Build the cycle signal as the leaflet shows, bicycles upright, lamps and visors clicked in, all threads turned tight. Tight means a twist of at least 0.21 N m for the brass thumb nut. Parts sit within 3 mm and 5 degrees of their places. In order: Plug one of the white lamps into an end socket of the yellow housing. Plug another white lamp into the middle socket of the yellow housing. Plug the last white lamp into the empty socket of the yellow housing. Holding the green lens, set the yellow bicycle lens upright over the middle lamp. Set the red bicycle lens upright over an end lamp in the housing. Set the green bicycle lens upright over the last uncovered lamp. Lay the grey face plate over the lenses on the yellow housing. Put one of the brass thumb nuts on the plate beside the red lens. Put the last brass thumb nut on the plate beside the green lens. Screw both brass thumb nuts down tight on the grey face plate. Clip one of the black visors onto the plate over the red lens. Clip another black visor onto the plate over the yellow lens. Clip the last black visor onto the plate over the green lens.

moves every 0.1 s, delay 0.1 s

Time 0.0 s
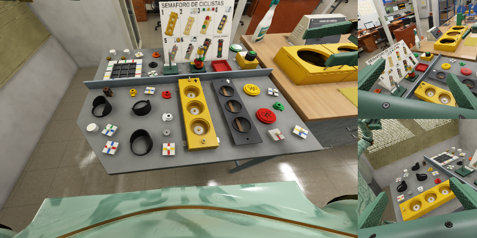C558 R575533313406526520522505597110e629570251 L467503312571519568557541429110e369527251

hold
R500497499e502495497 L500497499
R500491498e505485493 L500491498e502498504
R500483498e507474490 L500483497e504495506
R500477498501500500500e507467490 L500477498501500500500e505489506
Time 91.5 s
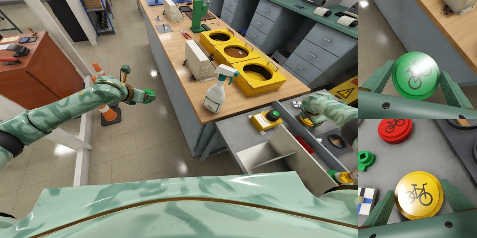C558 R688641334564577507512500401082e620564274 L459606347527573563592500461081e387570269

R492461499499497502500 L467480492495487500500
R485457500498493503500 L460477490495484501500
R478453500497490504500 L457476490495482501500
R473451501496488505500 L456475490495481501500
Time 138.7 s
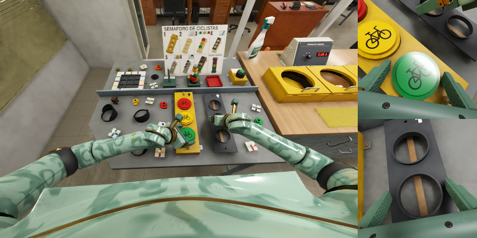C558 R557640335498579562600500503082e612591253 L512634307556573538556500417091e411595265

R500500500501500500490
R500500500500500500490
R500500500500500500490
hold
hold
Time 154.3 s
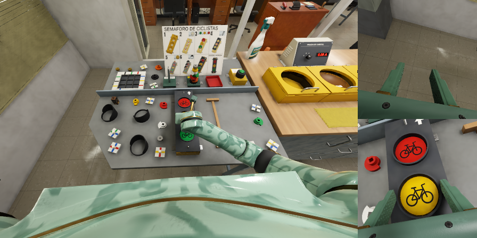C558 R511632334498576565600500503079e576604266 L317630250434575496493500600046e364527215

R500499500500500500500
R500500500500500500500
hold
hold
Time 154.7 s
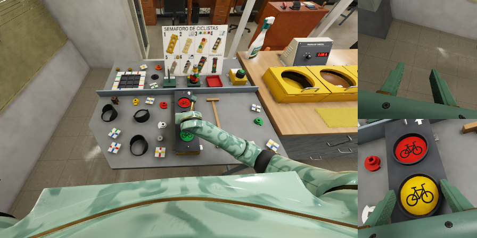C558 R511632333497576565600501503079e576604266 L317630250434575496493500600046e364527215

hold
hold
R501492499499500501500
R501484499498500502500
R501480500
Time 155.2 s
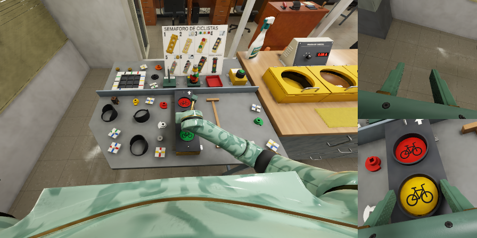C558 R511629333496577563600502503079e576604266 L317629250434575496493500600046e364527214

R500482500
R500488500
hold
hold
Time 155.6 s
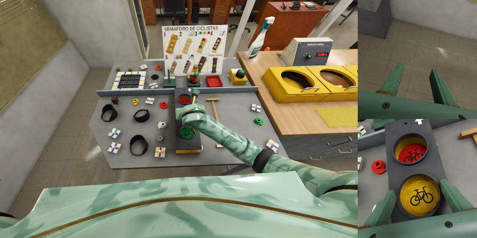C558 R511624333496578563600502503079e574604267 L317629250434575496493500600046e364527214

hold
R508492499
R518486499
R533488500499500499500
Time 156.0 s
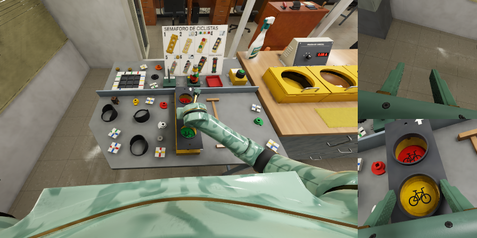C558 R515622333496578563600502503079e577604266 L317630250434575496493500600046e364527214

R543494500
R541498500
R530498500500500499500
R516499500
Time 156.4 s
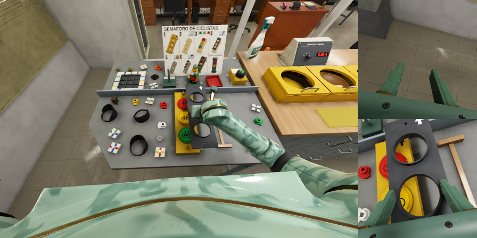C558 R530620333496578562600502504079e590601264 L317629250434575496493500600046e363527214

hold
hold
hold
R490502499
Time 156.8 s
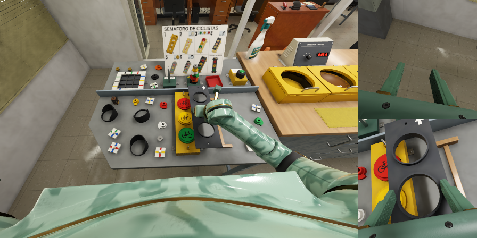C558 R532620333497578562600501504079e592600264 L317629250434575496493500600046e364527214

R479504499501500501500
R471506499502500501500
R469507499502500501500
R469507500
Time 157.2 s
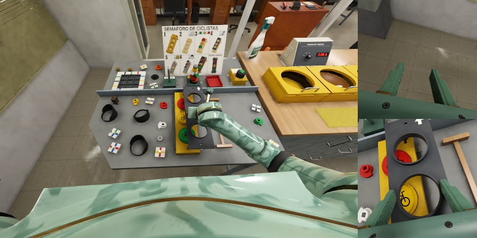C558 R521623333497577563600502503079e583603265 L317630250434575496493500600046e364527214

R471507500501500501500
R478508499501500501500
R487509499
R495506499
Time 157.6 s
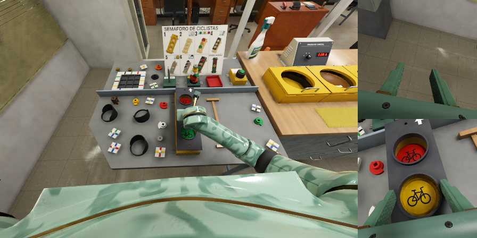C558 R512627333496576564600502503079e576604266 L317630250434575496493500600046e364527214

hold
hold
hold
R500501500
R500503500
